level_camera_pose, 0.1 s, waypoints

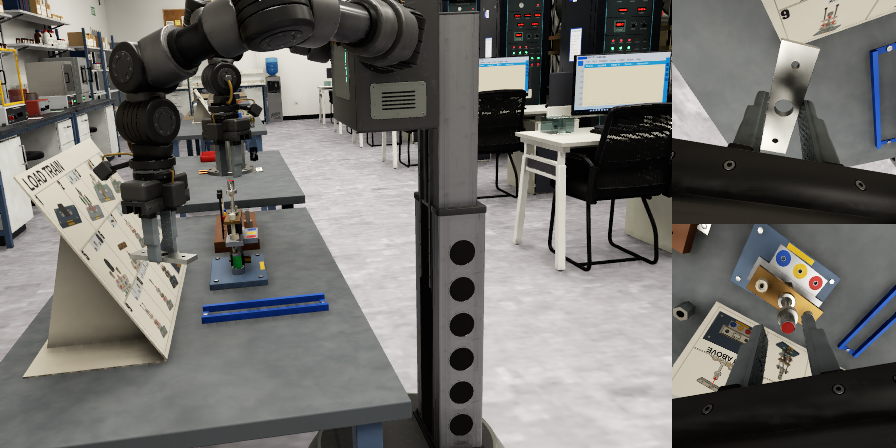R -255 235 1416, 1 100 0, 82 -1 -58, 34. L -293 284 960, -1 100 0, 38 1 93, 30. Base. Camera 1242, -1 25 97, 100 5 0
R436559604501600500582499442034 L427571490499600500538501593030 B500500500

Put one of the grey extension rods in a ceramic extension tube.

R433557614501600500582499443028 L431565502500600500549500587000 B500500499
